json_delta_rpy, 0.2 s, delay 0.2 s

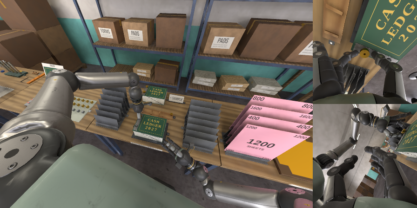R 344 70 192, 14 90 41, 42 32 -85, 32, tips 0 -27 146, 23 9 146, 0 23 147, -23 23 147. L 486 331 114, -1 0 -100, -86 -50 0, 31, tips 0 25 145, 23 -98 133, 0 -24 147, -23 -103 129. Base. Camera 126 34 751, 60 27 -75, 41 -91 0

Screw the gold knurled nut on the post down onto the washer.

{"right": {"grip": 0.25}, "left": {"position": {"x": -0.1, "y": 0.3, "z": -0.6}, "rotation": {"roll": 0.0, "pitch": -0.1, "yaw": -1.3}, "grip": 0.14, "thumb": {"thumb_x": 0.0, "thumb_y": -1.8, "thumb_z": 0.0}, "middle": {"middle_x": 0.0, "middle_y": 1.0, "middle_z": 0.0}}}
